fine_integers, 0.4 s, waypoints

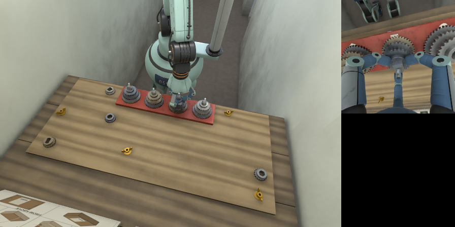R 254 98 71, 1 0 -100, 66 75 1, 29, tips 0 -25 132, 22 11 132, -15 9 128. Base. Camera 805 176 730, -58 -11 -81, -24 97 3
25441,9775,7088,11062,29314,99,2920,0,-2484,13228,2249,1066,13226,-1545,939,12845,0,0,0

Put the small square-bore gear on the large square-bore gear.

25488,9581,8088,11081,29335,88,4435,0,-3339,13336,2929,1541,13260,-2492,1441,13106,10,38,5
